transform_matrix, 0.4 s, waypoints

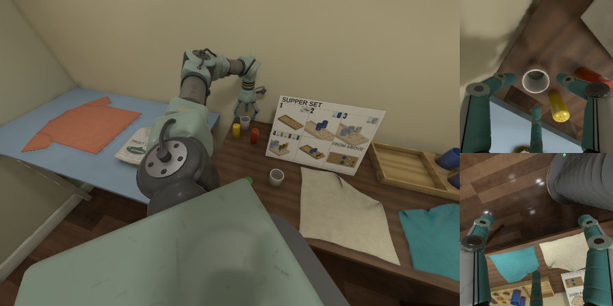R 393 -223 278, 0 0 -100, 0 100 0, 142, tips 0 -82 147, 71 41 147, -71 41 147. L 424 668 94, 0 -1 -100, 45 -89 0, 75, tips 0 45 146, 39 -23 146, -39 -23 146. Base. Head 65 50. Camera 58 72 597, 27 59 -77, 91 -42 0
right matrix: -1.000 0.000 -0.002 0.393 0.000 1.000 0.000 -0.223 0.002 0.000 -1.000 0.278; gripper: 0.142; thumb: 0.000 -0.082 0.147; index: 0.071 0.041 0.147; middle: -0.071 0.041 0.147
left matrix: 0.894 0.448 -0.005 0.424 0.448 -0.894 -0.005 0.668 -0.007 0.002 -1.000 0.094; gripper: 0.075; thumb: 0.000 0.045 0.146; index: 0.039 -0.023 0.146; middle: -0.039 -0.023 0.146
base: 0.000 0.000 0.000
head: 1.139 0.869

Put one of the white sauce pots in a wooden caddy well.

right matrix: -1.000 0.000 -0.003 0.392 0.000 1.000 0.001 -0.223 0.003 0.001 -1.000 0.278
left matrix: 0.894 0.448 0.002 0.425 0.448 -0.894 0.005 0.670 0.004 -0.004 -1.000 0.051; thumb: 0.000 0.046 0.146; index: 0.040 -0.023 0.146; middle: -0.040 -0.023 0.146
